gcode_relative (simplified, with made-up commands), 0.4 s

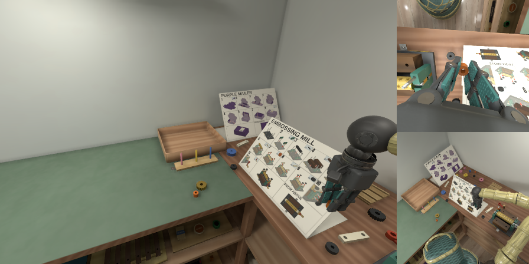R 640 -95 175, 1 1 -100, 77 64 1, 19. Base. Camera 126 49 598, 74 48 -47, 55 -84 0

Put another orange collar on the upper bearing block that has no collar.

G91 G1 X-22.7 Y-91.3 Z18.1 A0.2 B0.1 C-4.6 S10.4
